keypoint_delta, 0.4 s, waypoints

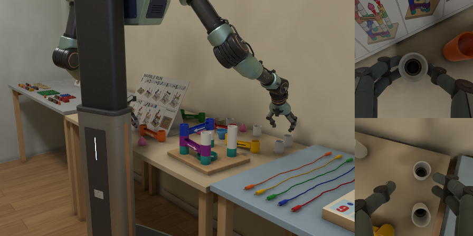R 464 461 1548, 27 86 43, 84 0 -54, 57, tips 0 -38 146, 12 37 147, -12 37 147. L -225 526 1825, 49 87 7, 14 0 -99, 32, tips 0 25 145, 12 -25 146, -12 -24 146. Base. Camera 566, 0 26 96, 100 1 0

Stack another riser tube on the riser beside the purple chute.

R518509533542501495514501451t500500500i500500500m500500500 L500500500498501515502501486t500489497i500509498m500510497 B500500500
